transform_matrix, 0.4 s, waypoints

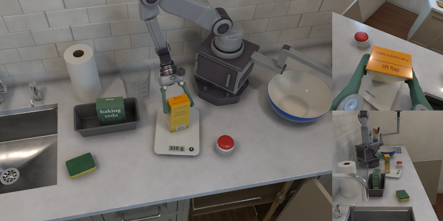R 300 -26 143, 47 64 -61, 81 -59 -1, 82. Camera 975 380 1121, -51 -35 -79, -57 82 0
matrix: 0.362 0.805 0.469 0.300 0.485 -0.593 0.643 -0.026 0.796 -0.006 -0.605 0.143; gripper: 0.082

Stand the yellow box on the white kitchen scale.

matrix: 0.358 0.814 0.458 0.300 0.490 -0.581 0.649 -0.027 0.795 -0.008 -0.607 0.142; gripper: 0.100
